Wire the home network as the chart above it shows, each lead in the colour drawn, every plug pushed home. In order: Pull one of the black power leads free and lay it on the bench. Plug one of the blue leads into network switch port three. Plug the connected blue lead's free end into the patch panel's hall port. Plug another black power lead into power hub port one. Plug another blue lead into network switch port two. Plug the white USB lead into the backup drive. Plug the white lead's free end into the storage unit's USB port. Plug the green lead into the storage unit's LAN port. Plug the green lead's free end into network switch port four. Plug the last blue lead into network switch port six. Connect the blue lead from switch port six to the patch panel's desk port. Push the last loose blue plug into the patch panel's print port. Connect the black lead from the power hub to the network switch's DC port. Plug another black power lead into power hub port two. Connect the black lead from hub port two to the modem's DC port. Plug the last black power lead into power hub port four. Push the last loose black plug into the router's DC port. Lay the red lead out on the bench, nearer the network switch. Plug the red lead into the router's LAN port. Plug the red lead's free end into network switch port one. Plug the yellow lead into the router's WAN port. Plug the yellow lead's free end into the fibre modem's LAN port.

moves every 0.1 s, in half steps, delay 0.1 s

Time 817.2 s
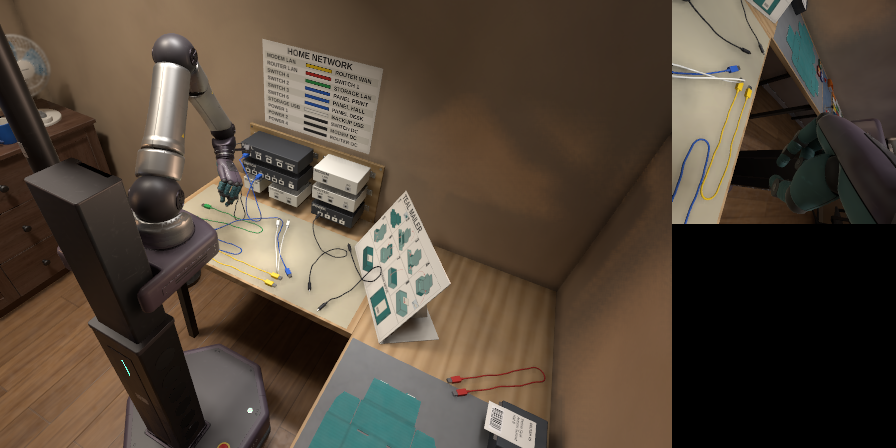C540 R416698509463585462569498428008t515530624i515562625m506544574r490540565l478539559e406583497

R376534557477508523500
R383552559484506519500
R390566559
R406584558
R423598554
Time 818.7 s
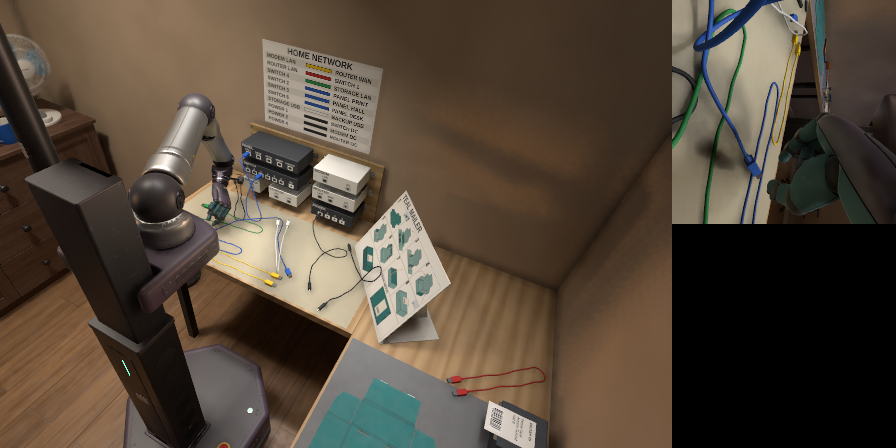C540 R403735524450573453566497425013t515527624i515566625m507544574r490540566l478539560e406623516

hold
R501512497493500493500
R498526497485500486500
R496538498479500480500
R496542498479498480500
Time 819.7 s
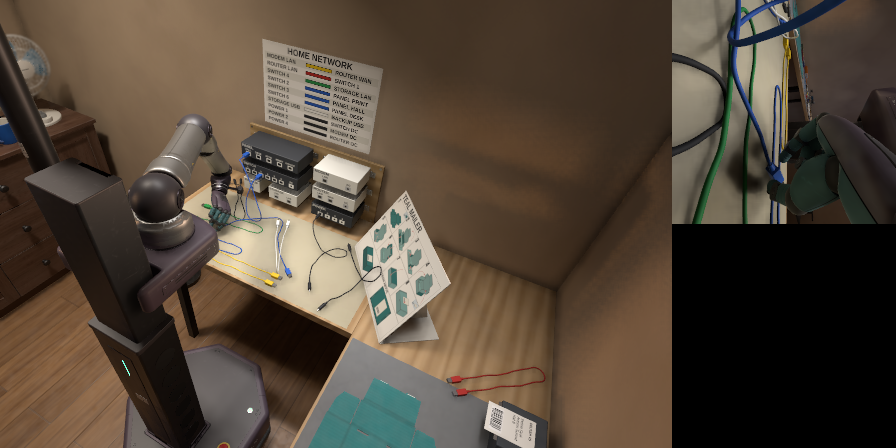C540 R403744523459571443566479427013t515527624i515566625m507544574r490540566l478539560e402641518

hold
hold
Rt500506500i500496500
hold
Ri501496500
Rt500505500i501496500
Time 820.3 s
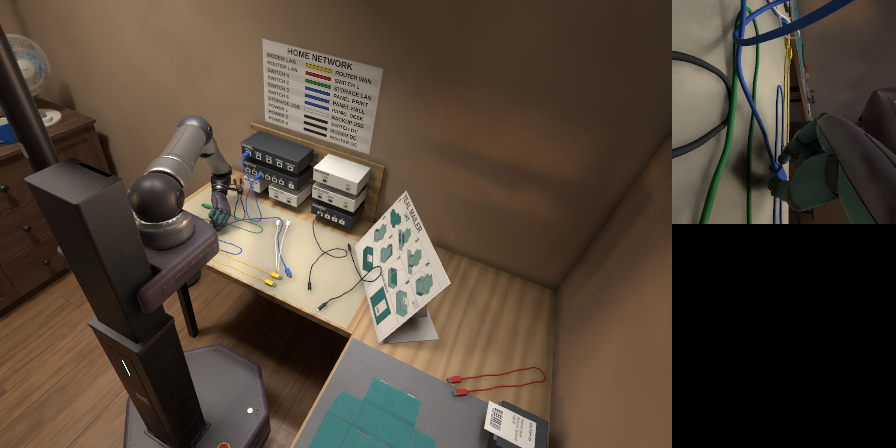C540 R403744524459571443566479427005t515533624i515562625m507544574r490540566l478539560e402641518

Rt500504500i501496500
Rt500504500i500496500
Rt500502499i500498499
Rt501506498i501494498m500500498r500500499l501500499
Rt501510496i501490496m500500497r500500497l501500497
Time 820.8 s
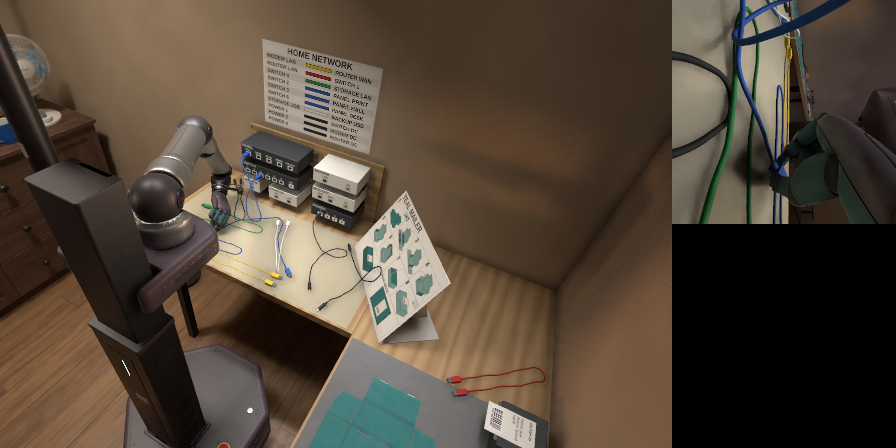C540 R403744524459571443566479427001t515535624i516560625m506544574r490540566l479539560e402641518

R501498497t501511496i501490496m500500497
Rt501510497i502490497m500500497r500500497l501500497
Rm500500497r500500497
Rm500500497r500500497l500500498
Rm500500497r500500497l500500498
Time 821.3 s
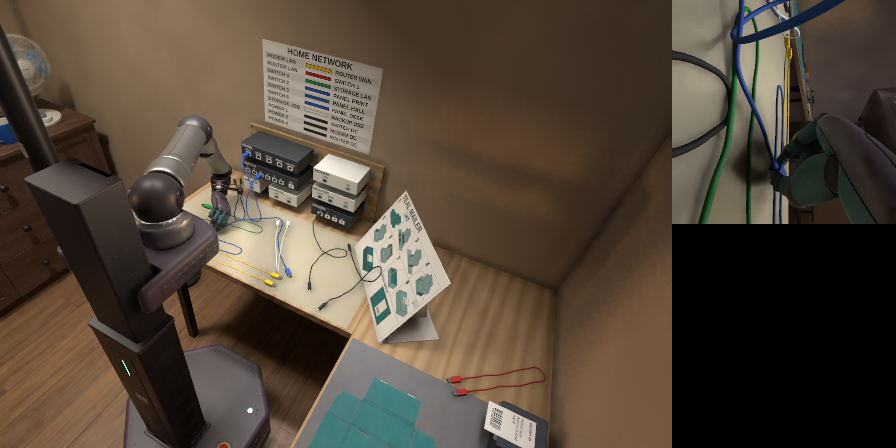C540 R403744523459571443566479427000t515537624i517559625m507544569r490540561l479539555e402641518

hold
Rm500500497r500501497l500501498
R500494500t502512496i501487495m500500497l500501498
R499472503502498499500t503520492i503479491m500500497
R498450508504494502500t504524490i504476489m500501498r499501499l500501499
R498442508507480507500i503476489l500501499
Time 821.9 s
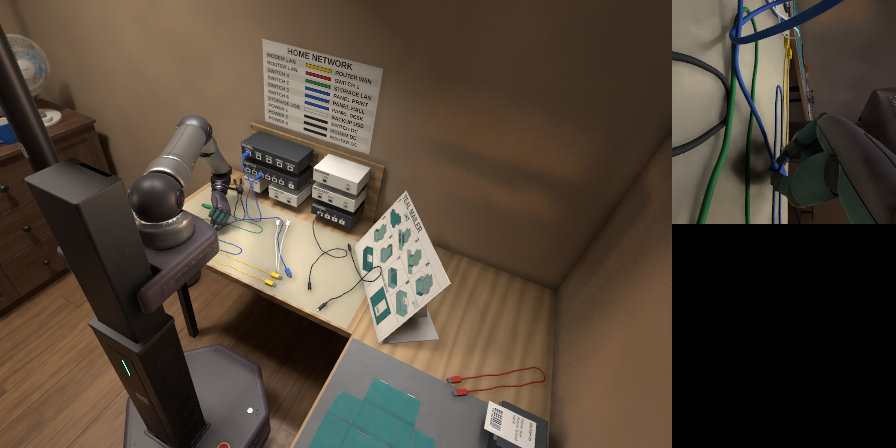C540 R403742524460572443566479428000t515538624i519559625m507544564r490541557l479540552e401638518

R498450508512468511500i502476489r500501499
R497464507515458514500t505524490m500500499r500501499
R498472508514454517500r500502499
R498478508513454518500
R498480508513454518500
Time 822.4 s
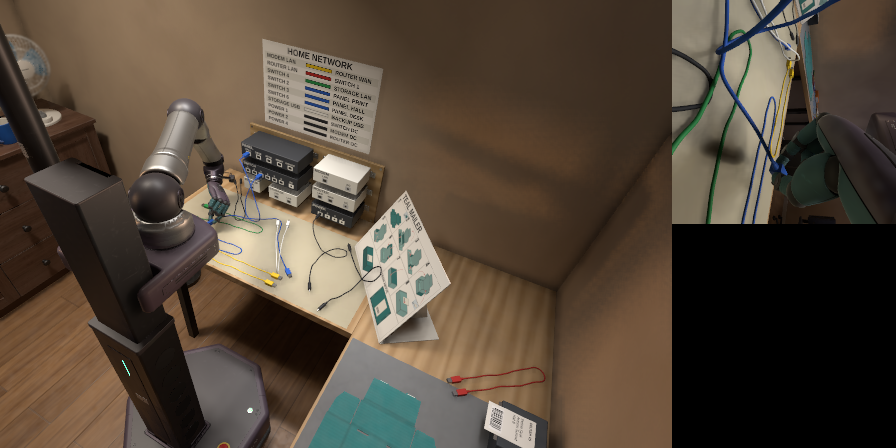C540 R402734526467573440582492444000t514538624i517558625m507545563r490543556l478541551e396625516

R498482508511454519500
R498482508512454521500
R500482510509454520500
R498482511508454521500t506524490e496458488
R499484513506454523500
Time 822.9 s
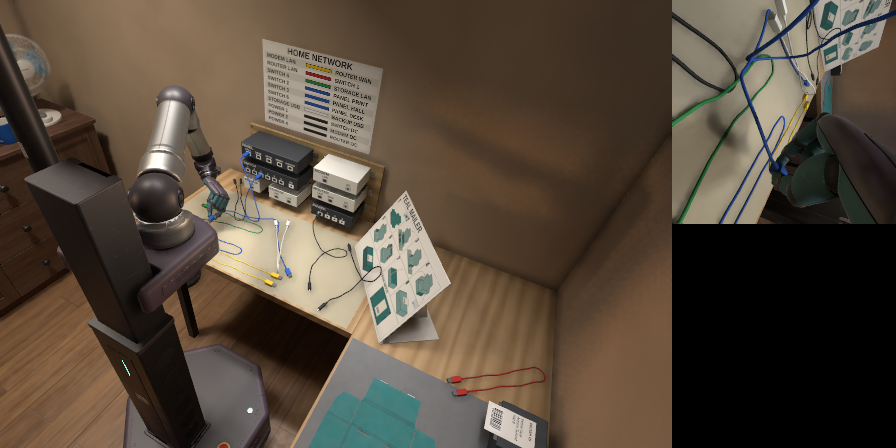C540 R402731528477574437596507473000t514538624i517559625m507545563r490543556l478541551e393616514

R499486513504454524500
R500486514503454522500
R499486513502454523500
R500486514500452522500
R500488514499454523500
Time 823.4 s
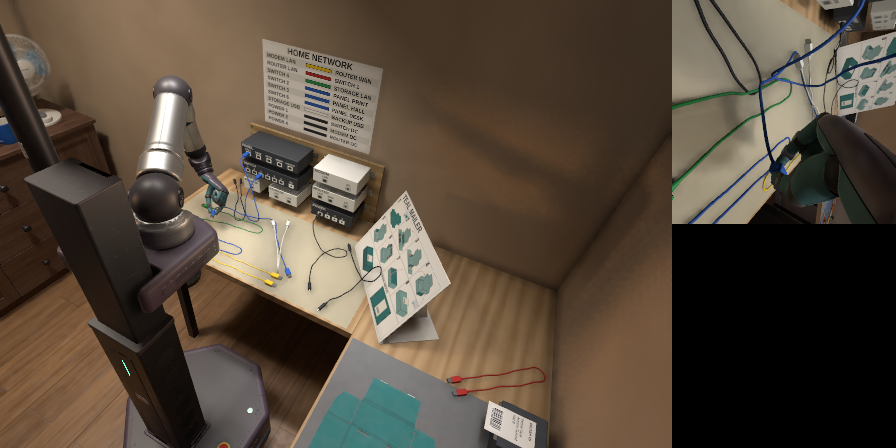C540 R402728531486572432597524505000t515538624i517559625m507545563r490543556l478541551e393609511

R500488514499454523500
R500490514496454522500
R501490516494454523500
R501490516493454522500
R500490514490454521500
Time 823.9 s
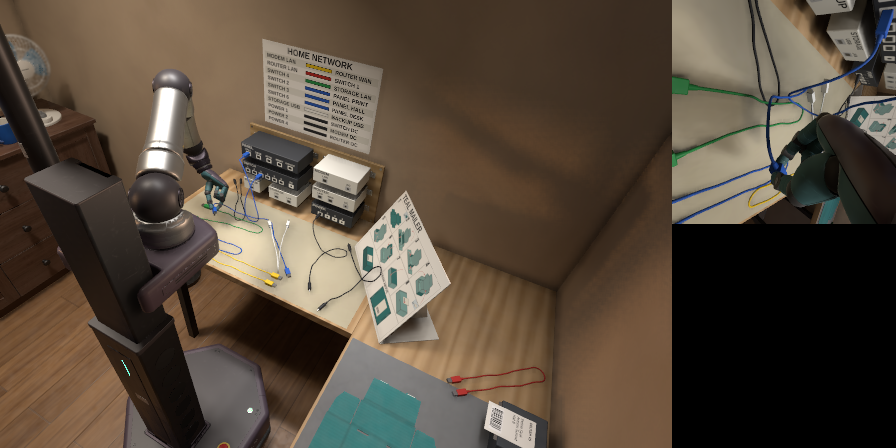C540 R403726534498569427585539534000t515538624i517559625m507545563r490543556l478541551e396605510

R503490515489454520500
R503492515489454520500
R503492515486454519500t507524490
R502492513485454517500e524500503
R502492513485454517500
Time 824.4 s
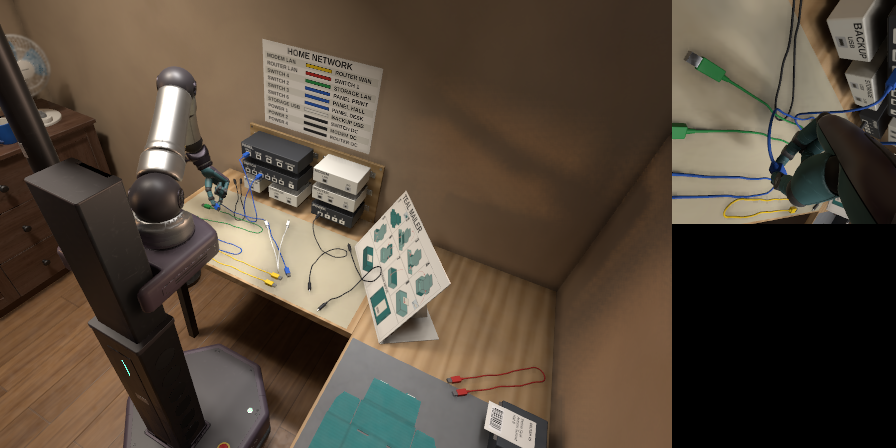C540 R404724538513563424564554555000t516538624i517559625m507545563r490543556l478541551e399604510

R503492515484454516500
R503494515483454514500t503523490
R502494513482454513500
R502494513482454513500
R504494512479454512500
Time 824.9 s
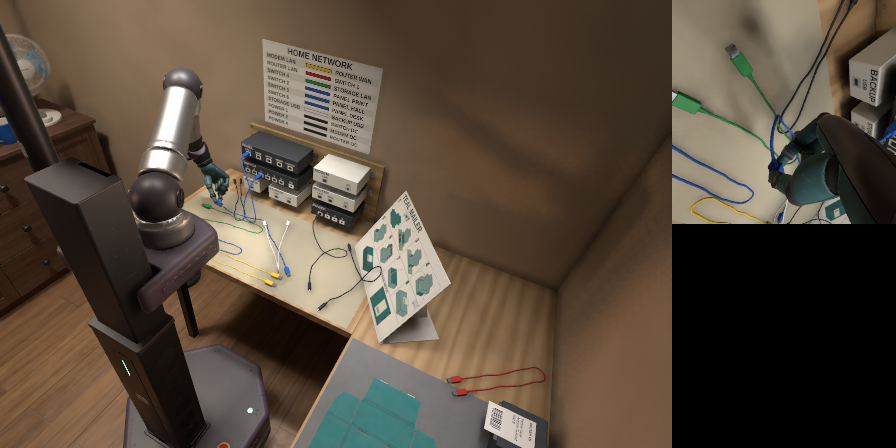C540 R405723541531556423538567564000t518538624i516559625m507545563r490543556l478541551e402605511

R504494512478454510500
R502494510479454508500t501523490
R504494512477454506500
R502494510479454505500
R502494510478454503500
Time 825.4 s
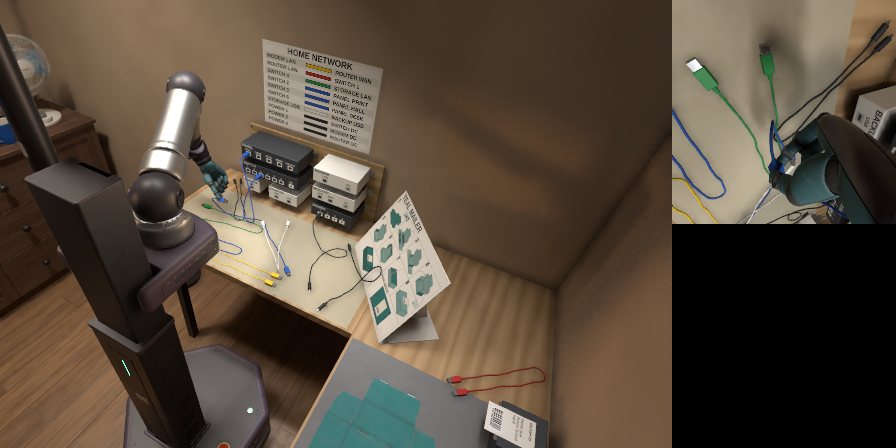C540 R406721544552547429512578561000t517538624i516559625m507545563r490543556l478541551e403607512

R504494509477454502500
R503496508476454500500
R504496509477454499500
R504496509479454498500e493516505
R506494508478454496500
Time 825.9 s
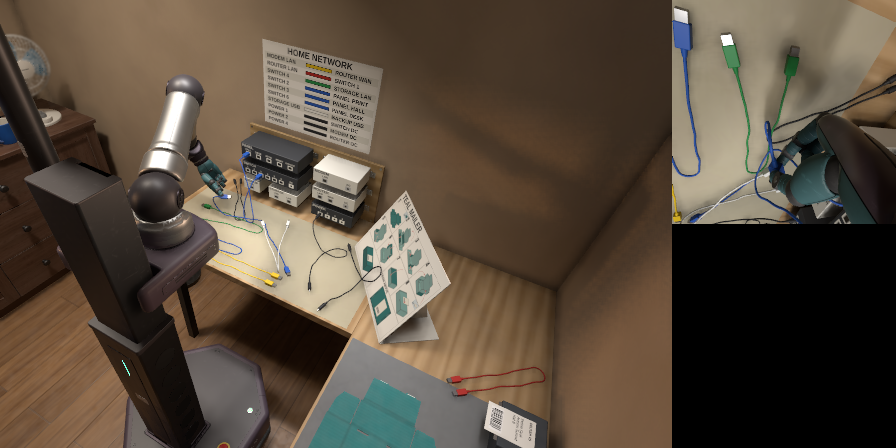C540 R408720547573537443494587548000t517538624i516559625m507545563r490543556l478541551e401610513

R506496505478454493500
R506496505478454493500
R506496505479454490500
R506496505479454490500
R506496505479454488500t501523490i504475488
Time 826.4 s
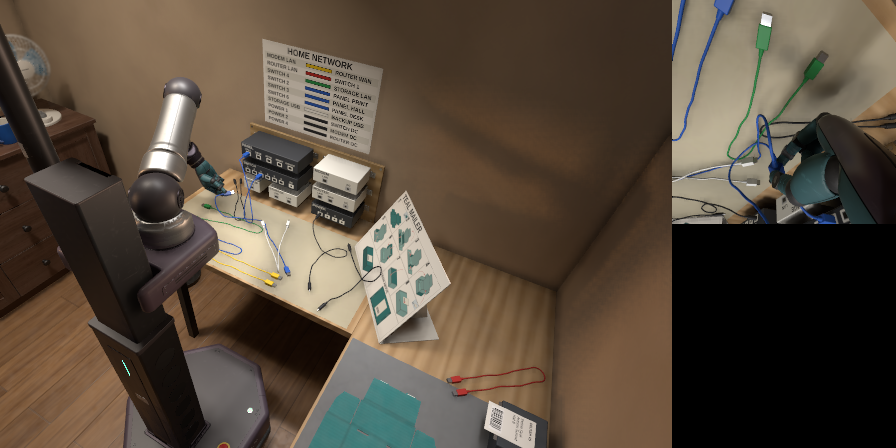C540 R409719550590526465485594530000t517538624i516559625m507545563r490543556l478541551e398612513

R509496506481454486500
R509496506483454485500
R509498506483454485500
R509498506484454484500
R511498505486454483500
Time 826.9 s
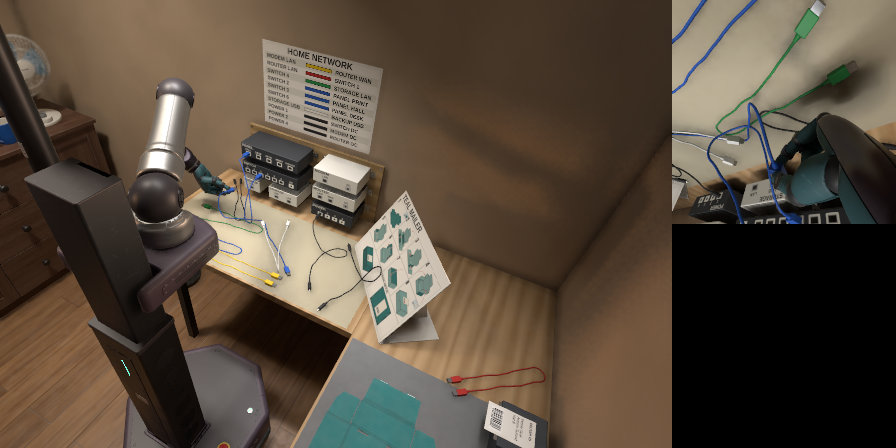C540 R411719553599514493487598513000t514538624i517559625m507545563r490543556l478541551e393612513

R513496505487454482500e481498496
R518494512487454482500
R528492522489456481500t506522490
R547488547493468486500
R565486569
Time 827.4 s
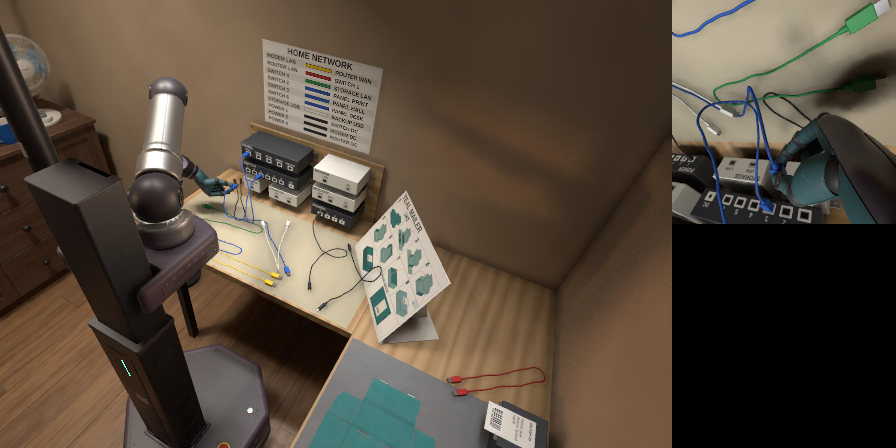C540 R415717557597502524498600501000t514538624i517559625m507545563r490543556l478541551e390612512

R572484579
R566486571
R544490545
hold
hold
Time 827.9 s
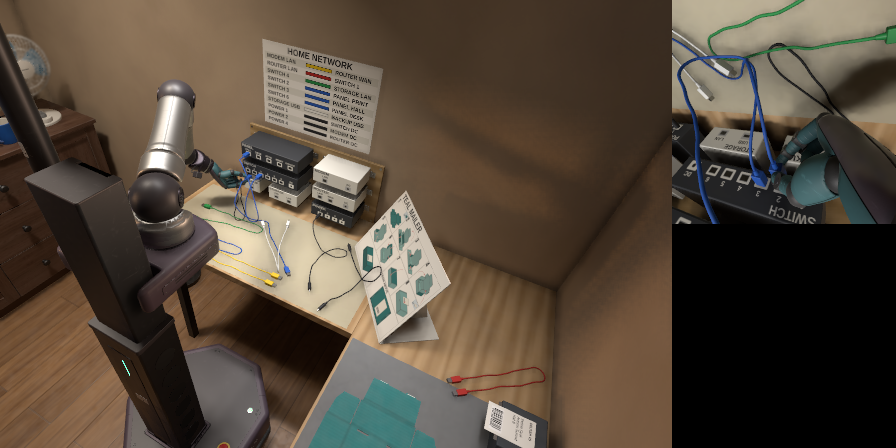C540 R427715571596500528500600500000t515538623i517559625m507545563r490543556l478541551e395614514

hold
hold
R501498497506500501500
R499496498511500502500
R499494498514500503500
R499494498514500503500t506523490
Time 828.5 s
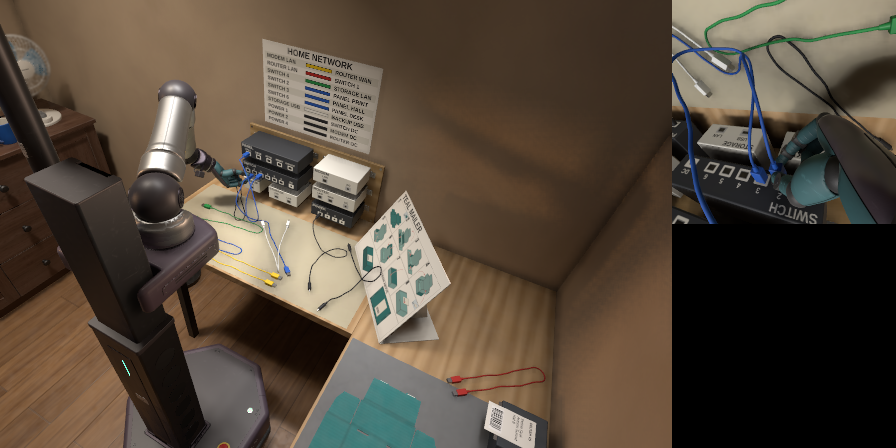C540 R427715571596500528499600503000t515538623i517559625m507545563r490543556l478541551e395613513

hold
hold
R502498499503500501500
hold
hold
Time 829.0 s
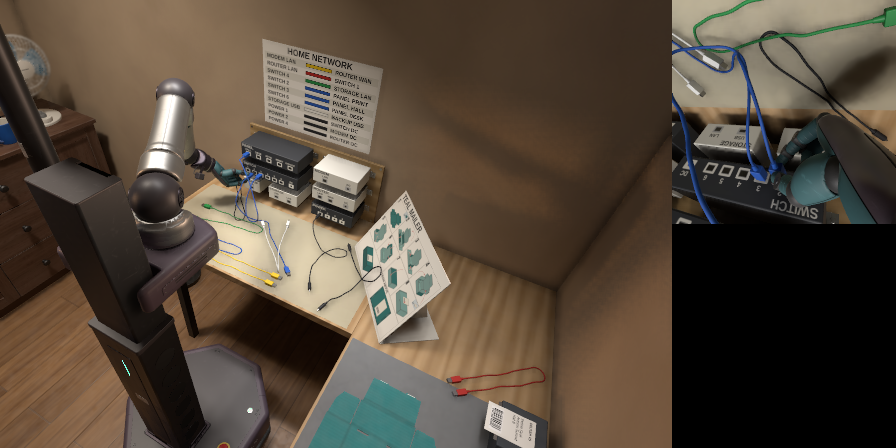C540 R427714572596499528498600509000t515538623i517559625m507545563r490543556l478541551e394613513

R501498497
hold
R501498497497500499500t507523490
R502496499
R504498502
R505498504
R506498505e512506504
